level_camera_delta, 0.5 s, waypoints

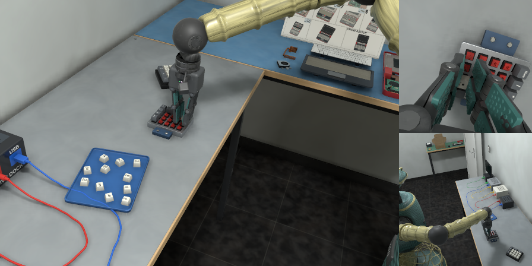R 17 619 913, 0 100 -1, -93 0 37, 14. Camera 670, 6 60 80, 100 -10 0

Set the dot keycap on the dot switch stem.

R501504501500500500510
